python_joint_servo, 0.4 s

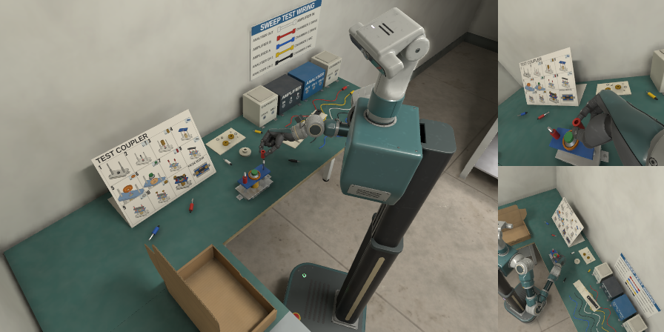R joints -36 30 14 130 46 -33 51, 394 -209 167, 41 71 -57, 87 -50 -1, 5, tips 15 32 124, 16 59 125, 7 45 63, -10 42 56, -22 42 51. Torso joints 806. Base. Camera 167 746 1113, 20 -66 -72, -96 -29 0
arm.servo_j([-0.634, 0.519, 0.249, 2.264, 0.811, -0.581, 0.895])
arm.gripper.move(0.005)
arm.move_thumb(0.015, 0.032, 0.124)
arm.move_index(0.016, 0.059, 0.125)
arm.move_middle(0.007, 0.045, 0.063)
arm.move_ring(-0.010, 0.042, 0.056)
arm.move_little(-0.022, 0.042, 0.051)
torso.move(0.806)
base.move(0.000, 0.000, 0.000)

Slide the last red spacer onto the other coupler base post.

arm.servo_j([-0.650, 0.511, 0.227, 2.242, 0.811, -0.544, 0.870])
arm.gripper.move(0.000)
arm.move_thumb(0.016, 0.040, 0.122)
arm.move_index(0.017, 0.051, 0.122)
arm.move_middle(0.007, 0.045, 0.062)
arm.move_ring(-0.011, 0.042, 0.056)
arm.move_little(-0.021, 0.042, 0.052)
